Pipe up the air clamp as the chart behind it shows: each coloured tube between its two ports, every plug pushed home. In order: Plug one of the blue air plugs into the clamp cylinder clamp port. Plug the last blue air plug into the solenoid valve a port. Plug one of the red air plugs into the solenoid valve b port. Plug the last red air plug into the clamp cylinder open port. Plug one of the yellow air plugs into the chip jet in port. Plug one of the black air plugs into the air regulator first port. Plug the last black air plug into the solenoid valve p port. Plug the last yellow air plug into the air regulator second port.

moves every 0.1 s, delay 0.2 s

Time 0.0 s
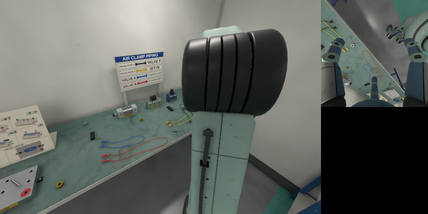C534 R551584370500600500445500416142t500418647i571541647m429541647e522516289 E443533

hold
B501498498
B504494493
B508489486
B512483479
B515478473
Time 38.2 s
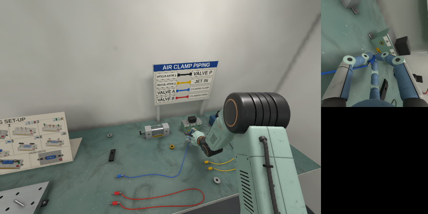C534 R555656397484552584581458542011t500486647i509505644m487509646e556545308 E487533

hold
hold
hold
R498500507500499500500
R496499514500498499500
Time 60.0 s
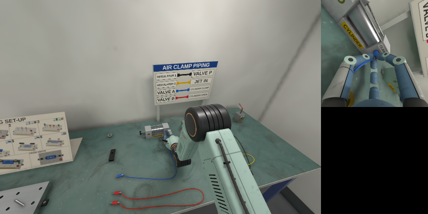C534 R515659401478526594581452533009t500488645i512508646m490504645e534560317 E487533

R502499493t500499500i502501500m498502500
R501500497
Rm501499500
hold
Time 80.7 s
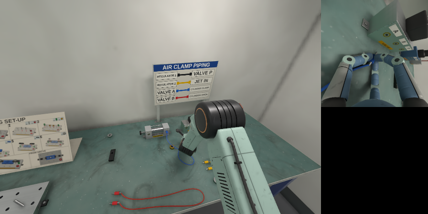C534 R555667402528554579591458496008t500487646i507504643m488509646e540554315 E487533

R500498500
R500494500
R500491500t500504499i500500501m503494498
R500490500t500502500i503502502m501495499
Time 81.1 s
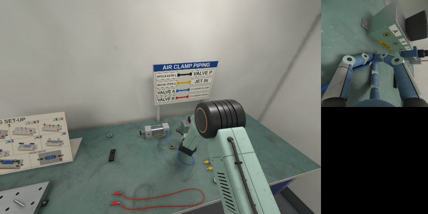C534 R555666402528554579591458496008t500487646i507504643m488509646e540554315 E487533

R500487501
R500485501i502501501
R501486500
R500489500
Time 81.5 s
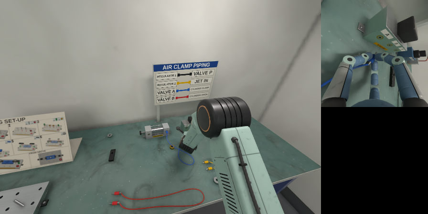C534 R555661402528554579591458496011t500486647i509505644m487508646e540551312 E487533

R500494500
hold
hold
R501499499500497500500
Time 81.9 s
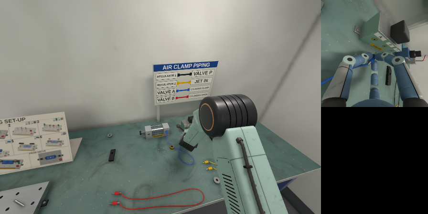C534 R555657402528554579591458496011t500486647i509505645m486508646e541548310 E487533

R501499497500494500500
R501499496500491500500
R502500496501490500500
R502500495501489500500
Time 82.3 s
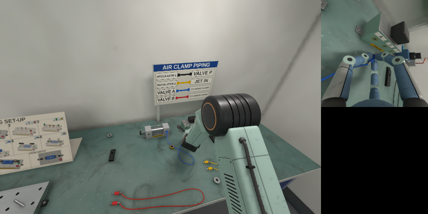C534 R555657401523554581591458502011t500486647i509505645m486508646e542547309 E487533

R501500496501489500500
R501500496500490500500
R502500496500490500500
R502499495501489500500
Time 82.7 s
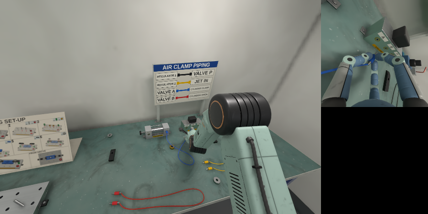C534 R555657399510553584589458516011t500486647i509505645m486508646e546545309 E487533

R502499495501489501500
R502499496500490501500
R502500496500489500500
R502500496501489500500
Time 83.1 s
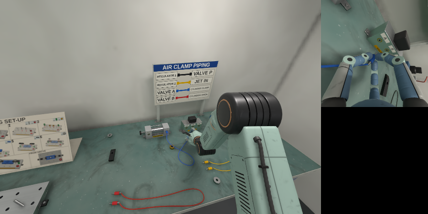C534 R555656397497553585586458529011t500486647i509505645m486508646e551545308 E487533

R501500496501490500500
R501500497500491500500
R501499498500493500500
hold
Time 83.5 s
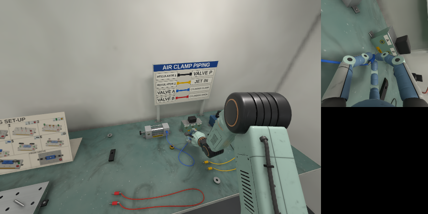C534 R555656396484552584580458542011t500486647i509505645m486508646e556545308 E487533

R501500499t500503498m503498498
hold
R500500500
hold
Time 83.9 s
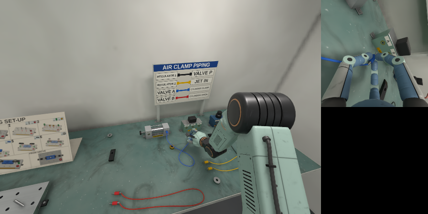C534 R556656395480552583578458545011t500486646i509505645m487508646e558545308 E487533

hold
hold
R498500507500499500500
R496500515500498500500
R495499520499498500500
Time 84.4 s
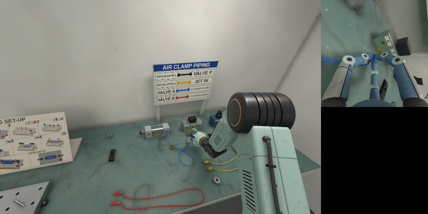C534 R556656395480552583578458546011t500486646i509505645m487508646e558545308 E487533

R495499520499498500500
R495499517499498500500
R496499514
R497500510
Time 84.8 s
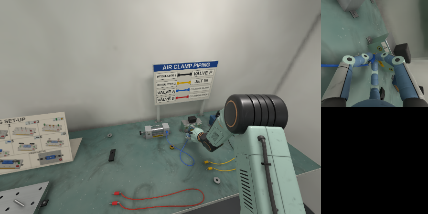C534 R553656404477553582577458548011t500486646i509505645m487509646e558547310 E487533

R499501506
R500501504
R500501503
R500501502
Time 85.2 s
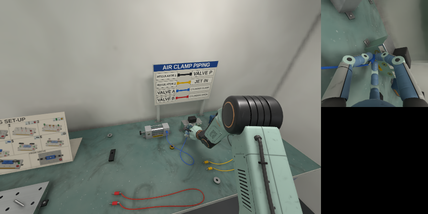C534 R553656408477553581576458549011t500486646i509505645m487509646e557549311 E487533

R500501502
R500501503
R499500504
R499500504
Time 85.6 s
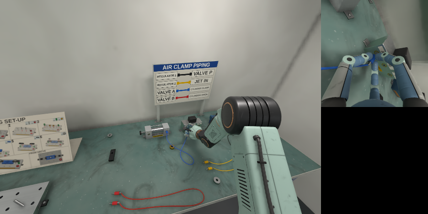C534 R553656409477553581576458549011t500486646i509505645m487508646e557550312 E487533

R499500503m502497499
R499500503t500501500m502499500
R499500503t500501500i499500500m502499500
Rt500498501i502501501m498502501
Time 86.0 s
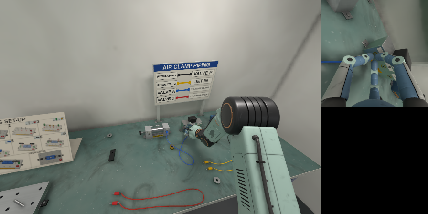C534 R552656410477553581576458549007t500488645i509505645m489506645e557550312 E487533

R500500502t500502499i497498499m502499499
Rt500499501i501501501m499501501
Rt500503499i497498499m504498499
Rt500504498i495497497m506497497
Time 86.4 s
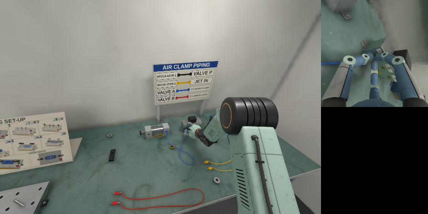C534 R552656411477553581576458549006t500489645i509505645m489506645e557551313 E487533

Rt500498501i503501501m498501501
R500500499t500490502i510506502m491505502
R498500495500504500500t500487502i512507503m488507503
R497501491500508500500
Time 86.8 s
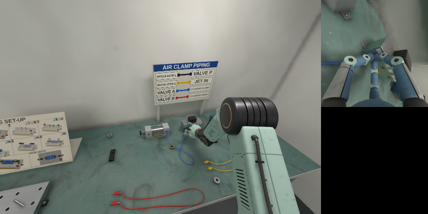C534 R552656411477553581576458549004t500489645i508504644m491505645e557551313 E487533

R497503486500511500500i505503501
R496503483500513500500
R496503483499515500500
R496504482499515500500
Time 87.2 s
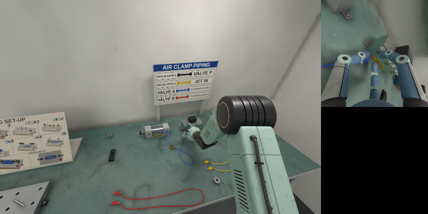C534 R551657406487553584582458539028t500478647i519511647m481511647e554549312 E487533

R496503482500515500500
R496503483500515500500
R496503483499515500500
R497503484499514499500
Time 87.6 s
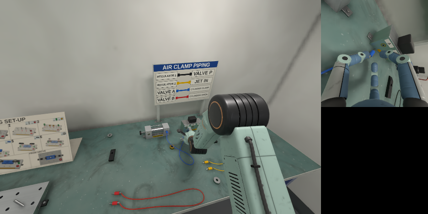C534 R550658399506554584589459520029t500478647i519511647m480511647e546546309 E487533

R498503487499511499500
R498502491500507500500
R499501496500504500500
R500500498500502500500
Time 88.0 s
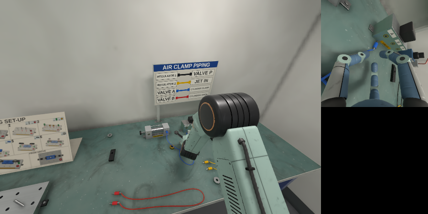C534 R549660392521555581591458504029t500478647i519511647m480511647e540546308 E487533

R500500499500501500500
R500500500
hold
hold
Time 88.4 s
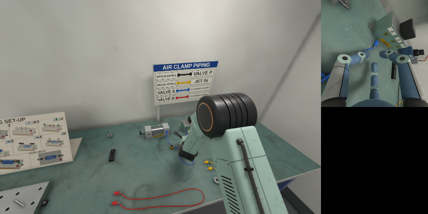C534 R549660391524555580591458501029t500478647i519511647m480511647e538546308 E487533

hold
R502500508500497500500t500501500i499500500m501499500
R504500516500494500500
R505501520500492500500
R506501521500491500500
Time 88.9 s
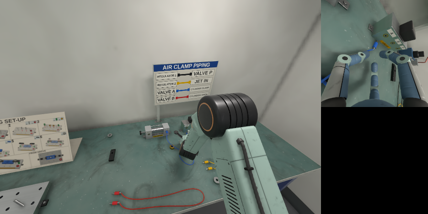C534 R549660394521554581591458504028t500478647i519511647m481511647e539546308 E487533

R506501522500491500500
R506501522500491501500
R505505517500492501500
R503509513501495500500
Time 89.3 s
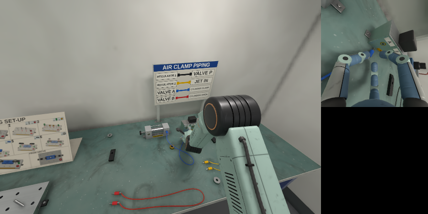C534 R551660403511554583589458516027t500479646i518511647m481511647e544549311 E487533

R501511508501497500500
R500510503500499500500
R500507501
R500505500
